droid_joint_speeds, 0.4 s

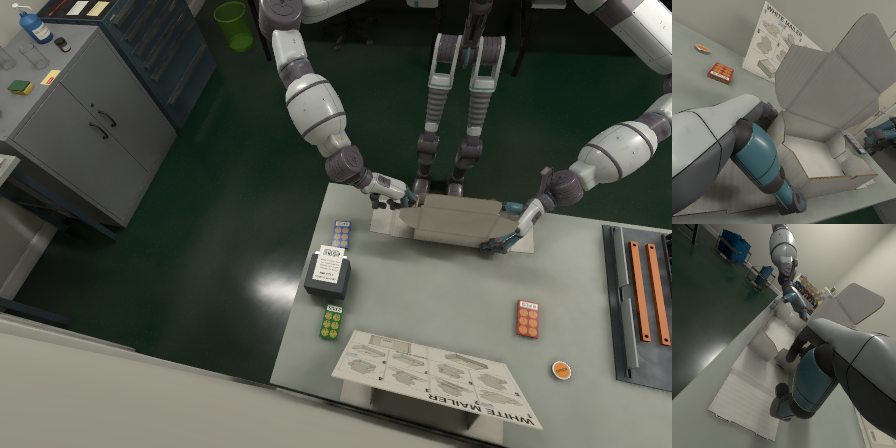R joints 123 48 -129 94 -28 34 87, 703 -174 78, 13 14 -98, -3 99 14, 26, tips 24 26 134, 25 90 135, 9 54 93. L joints 68 58 -79 103 116 0 18, 682 115 30, 3 -90 -44, -100 -3 0, 119, tips 21 17 149, 30 -137 148, 6 -138 149. Torso joints 485. Base. Camera 1284 -102 1094, -43 -21 -88, -24 96 -12

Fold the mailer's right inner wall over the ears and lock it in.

[-0.37, -0.04, 0.14, -0.47, 0.09, 0.43, -0.20, 0.78, 0.000, 0.000, 0.000, 0.000, 0.000, 0.000, 0.000, 0.000, 0.000, -0.01, 0.00, 0.01, 0.00, 0.00, 0.00, 0.00, 0.00, -0.004, 0.004, -0.002, 0.000, 0.000, 0.000, 0.001, 0.003, 0.003, 0.002, 0.000, 0.000, 0.000]
